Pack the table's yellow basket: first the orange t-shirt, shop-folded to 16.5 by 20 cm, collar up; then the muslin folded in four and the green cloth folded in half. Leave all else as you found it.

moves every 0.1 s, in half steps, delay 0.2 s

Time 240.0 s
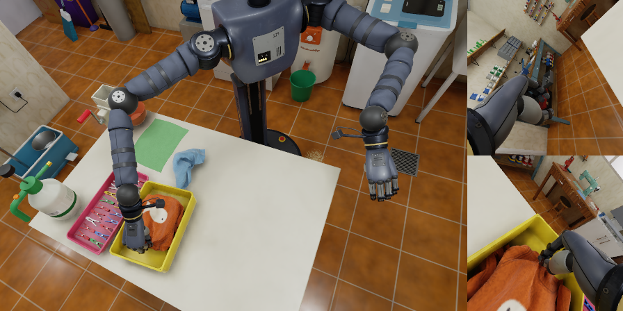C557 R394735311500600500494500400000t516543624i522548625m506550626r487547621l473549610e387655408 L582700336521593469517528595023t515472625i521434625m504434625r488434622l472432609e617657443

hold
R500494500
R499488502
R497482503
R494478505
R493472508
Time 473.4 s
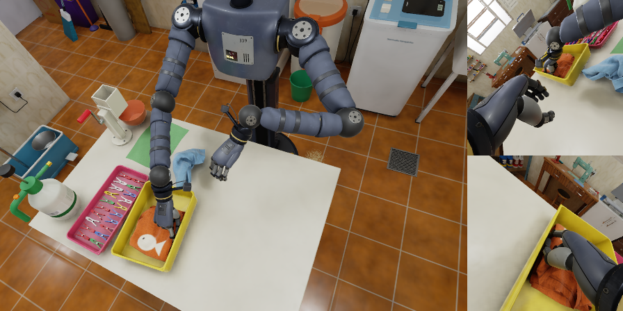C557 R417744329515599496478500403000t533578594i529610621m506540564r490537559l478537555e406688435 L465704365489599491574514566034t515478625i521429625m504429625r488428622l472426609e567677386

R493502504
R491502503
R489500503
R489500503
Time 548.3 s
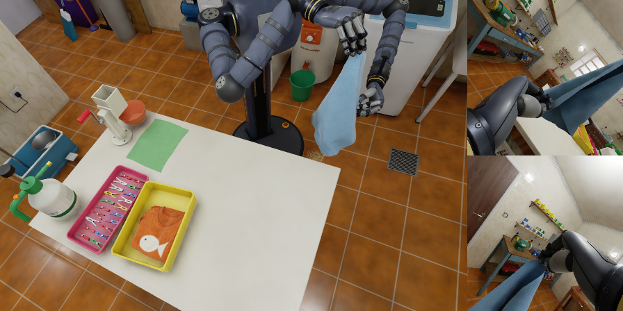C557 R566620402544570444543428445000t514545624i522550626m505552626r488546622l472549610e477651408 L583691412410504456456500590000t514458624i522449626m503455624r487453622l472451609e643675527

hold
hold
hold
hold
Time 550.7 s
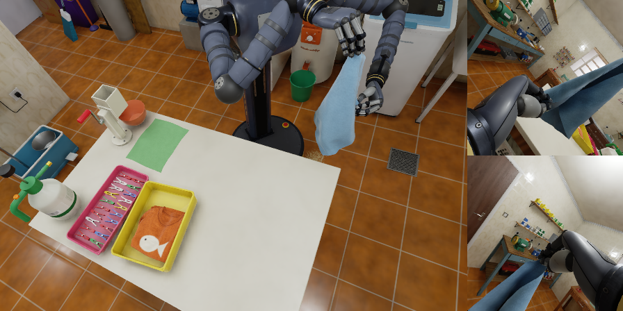C557 R563621401545570445543429445000t514545624i522550626m505552626r488546622l472549610e473653408 L581689412411506455455498589000t514458624i522449626m503455624r487453622l472451609e642679528

R445508467504492501500 L455460505515494492500
R443510466504492501500 L453456503515494492500
R442512464504494501500 L453458503516494490500
R444514464504494501500e429518506 L453460503516494490500
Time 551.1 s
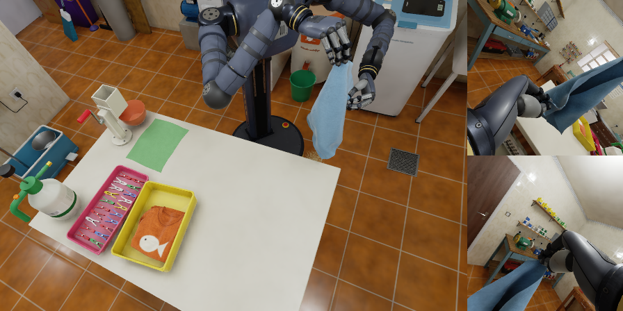C557 R552622395547572448547430445000t514545624i522550626m505552626r488546622l472549610e461658407 L572681413413516454453492588000t514458624i522449626m503455624r487453622l472451609e635693526

R445516467503492503500 L453462504516496490500
R445514469503492503500 L451466504517496493500
R445516467504494501500 L451470504517496493500
R446518465504494501500 L451472502516496490500
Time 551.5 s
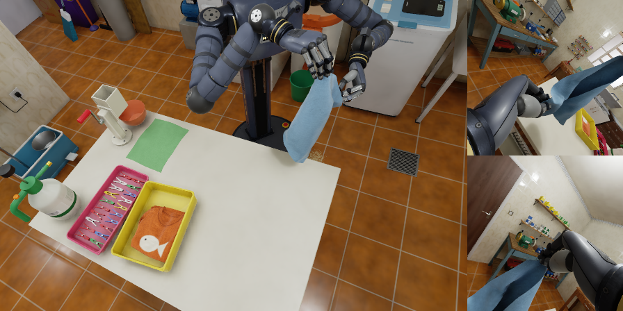C557 R540625387548574453550433446000t514545624i522550626m505552626r488546622l472549610e446662409 L562673414416527453448485584000t515458624i522448626m503455624r487453622l472451609e632694513

R444518464504492501500 L451476502516496490500
R443518466504492501500 L451478504517496491500
R445520467504494501500 L453482504517494491500
R447522467504494501500 L453484504516494490500
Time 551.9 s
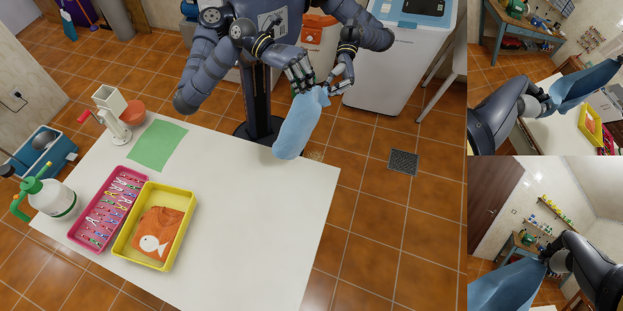C557 R528629380550576458554435447000t514545624i522550626m505552626r488546622l472549610e433667413 L551668415419537454444479580000t515457624i522448626m503456624r487453622l472451609e627691495

R447522467503494503500 L453486504515496492500
R447524467503494503500 L455488503515496492500e465464429
R449526470504492501500 L455490503515496492500e463464435
R449528470504492501500 L455490503515496492500e458462437
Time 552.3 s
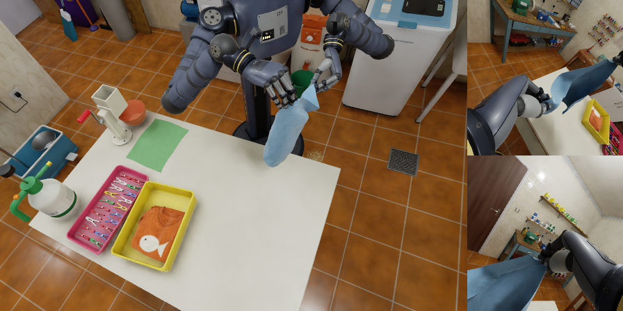C557 R517634373551577462557437448000t514545624i522550626m505552626r488546622l472549610e422669419 L541665416424548456440473575000t515457624i522448626m503456624r487453622l472451609e619685479

R450530470504494501500 L455490503515496492500
R451532468504494501500 L455490503515496492500
R451532468503494503500 L456490501515496492500e459452450
R452534471503494503500 L458490502513496491500e469438457
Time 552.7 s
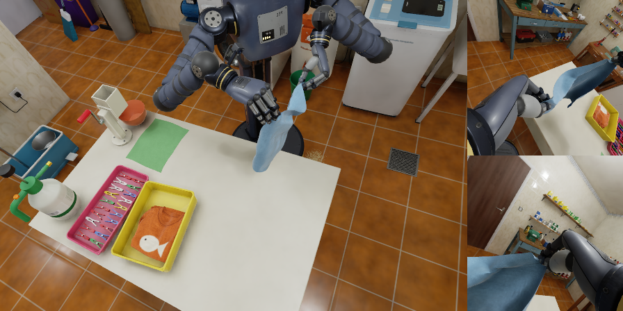C557 R506640367552579467560439449000t514545624i522550626m505552626r488546622l472549610e414672424 L532663416428557460436469570000t515457624i522448626m503456624r487453622l472451609e610677467

R454534472504494501500 L460492502513496491500e476434463
R454536472504494501500 L459494504515496492500e474436467
R454538472504494501500 L459494504514496494500e467436471
R454538472503494503500 L460494502512496493500e468438476
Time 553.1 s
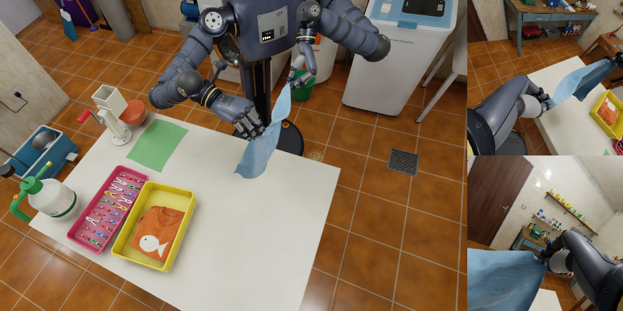C557 R496648361553580471563441450000t514545624i522550626m505552626r488546622l472549610e409674429 L523662417433565464432466565000t515457624i522448626m503456624r487453622l472451609e603664458

R456540474 L462496501512496493500e467440479
R461538478502496501500 L466496500512498493500e472454483
R467532479504496501500 L472496502510498495500e469462486
R476524484502496501500 L479498502507498496500e478470491
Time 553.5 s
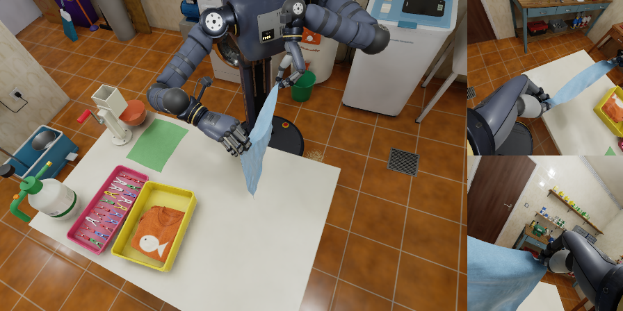C557 R486656355553581475566442451000t514545624i522550626m505552626r488546622l472549610e407676432 L514661418438572468428464559000t515457624i522448626m503456624r487453622l472451609e596652454

R485516489 L485498502505498497500e485470495
R493510496501498502500
hold
hold
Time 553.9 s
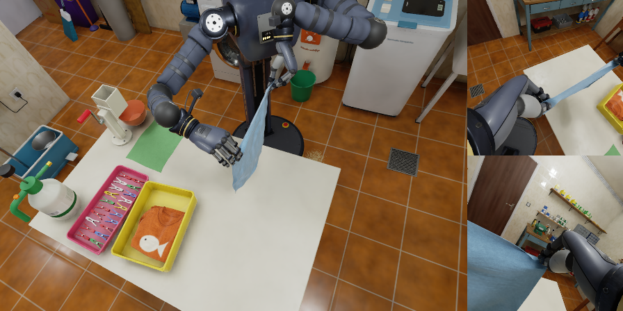C557 R481661352553582477567443452000t514545624i522550626m505552626r488546622l472549610e407677432 L510661418441575471426463556000t515457624i522448626m503456624r487453622l472451609e592646452

hold
hold
hold
hold
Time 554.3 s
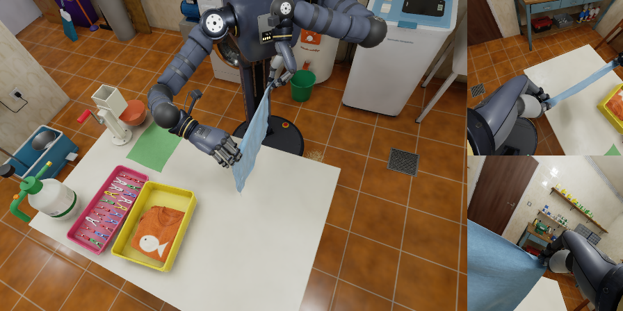C557 R481661352553582478568444452000t514545624i522550626m505552626r488546622l472549610e407677432 L510661418441575471426463556000t515457624i522448626m503456624r487453622l472451609e592646452

hold
hold
hold
hold
